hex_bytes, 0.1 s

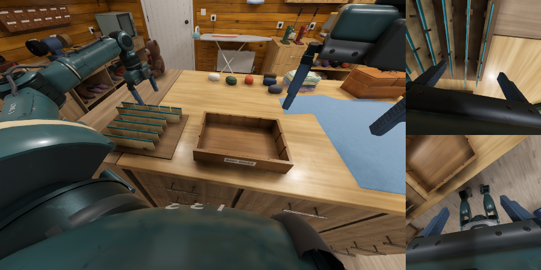R 200 127 174, 0 100 0, 85 0 -52, 110. L -247 317 561, 18 98 -1, 30 -4 95, 110. Base. Head 32 46. Camera 457, 0 72 70, 100 0 0

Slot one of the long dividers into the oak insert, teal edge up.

80080080080080080000080A83F8088198657D1000800800800800800
